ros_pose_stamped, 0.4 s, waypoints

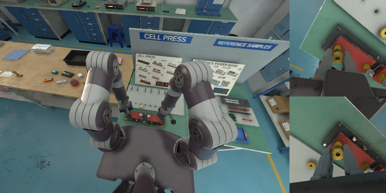R 283 -80 916, 0 0 -100, -76 65 0, 25. L 284 194 913, 1 -1 -100, 42 -91 1, 25. Base. Camera 10 11 1635, 52 9 -85, 16 -99 0
right_pose: {position: {x: 0.2831, y: -0.0802, z: 0.9159}, orientation: {x: -0.418, y: 0.909, z: -0.002, w: 0.000}}
right_gripper: {position: 0.0252}
left_pose: {position: {x: 0.2843, y: 0.1940, z: 0.9127}, orientation: {x: 0.977, y: 0.215, z: 0.003, w: 0.003}}
left_gripper: {position: 0.0252}
base: {forward: 0.0000, left: 0.0000, turn_left: 0.000}

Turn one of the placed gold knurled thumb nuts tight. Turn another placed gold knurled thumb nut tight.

right_pose: {position: {x: 0.2831, y: -0.0795, z: 0.9152}, orientation: {x: 0.051, y: 0.999, z: 0.000, w: -0.002}}
right_gripper: {position: 0.0193}
left_pose: {position: {x: 0.2851, y: 0.1948, z: 0.9151}, orientation: {x: 0.965, y: -0.263, z: 0.006, w: 0.000}}
left_gripper: {position: 0.0193}
base: {forward: 0.0001, left: 0.0001, turn_left: -0.001}
